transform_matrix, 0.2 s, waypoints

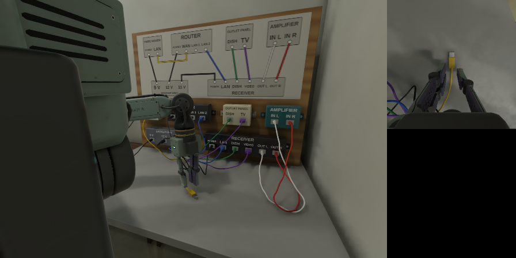R 551 -20 826, -5 -7 -100, -80 59 0, 24. Base. Camera 80 -220 1130, 90 35 -25, 35 -94 -2
matrix: -0.592 -0.805 -0.051 0.551 -0.801 0.594 -0.074 -0.020 0.090 -0.003 -0.996 0.826; gripper: 0.024
base: 0.000 0.000 0.000

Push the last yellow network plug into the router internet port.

matrix: -0.591 -0.806 -0.048 0.550 -0.802 0.592 -0.075 -0.021 0.089 -0.006 -0.996 0.808
